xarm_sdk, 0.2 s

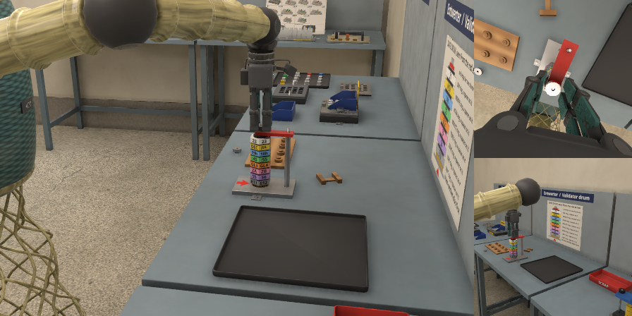R 761 58 181, 0 0 -100, -3 -100 0, 34. Base. Camera 799 -1257 591, -7 93 -36, 100 7 -1
arm.set_servo_cartesian([761.1, 58.2, 181.2, 179.8, -0.3, -1.9])
arm.set_gripper_position(256)
base.move(0.0, 0.0, 0.0)

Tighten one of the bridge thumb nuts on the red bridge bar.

arm.set_servo_cartesian([761.4, 57.9, 180.9, 179.8, -0.3, 23.1])
